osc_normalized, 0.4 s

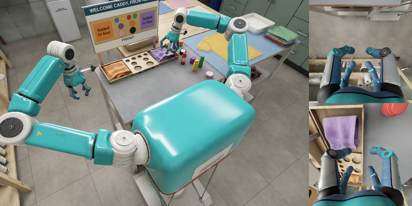R 551 -260 119, 17 16 -97, -71 71 -1, 59, tips 0 -36 123, 36 0 123, 0 36 123, -36 0 123. L 421 317 158, -1 -1 -100, -72 -70 1, 40, tips 0 27 123, 27 0 123, 0 -27 123, -27 0 123. Base. Camera -200 326 747, 52 -35 -78, -53 -85 2

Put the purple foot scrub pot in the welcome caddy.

[-0.256, -0.533, 0.001, 0.012, -0.016, -0.002, 0.07, 0.000, 0.000, 0.000, 0.000, 0.000, 0.000, 0.000, 0.000, 0.000, 0.000, 0.000, 0.000, 0.000, 0.000, 0.000, 0.000, 0.000, 0.000, 0.36, 0.000, 0.000, 0.000, 0.000, 0.000, 0.000, 0.000, 0.000, 0.000, 0.000, 0.000, 0.000, 0.000, 0.000, 0.000]
